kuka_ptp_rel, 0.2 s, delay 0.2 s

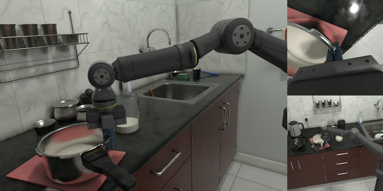R joints -4 74 22 0 83 87, 814 48 212, 2 0 -100, -99 -11 -2, 3. Camera 769 629 528, -12 -95 -28, -99 15 -8

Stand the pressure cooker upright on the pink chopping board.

GRIP(39.9)
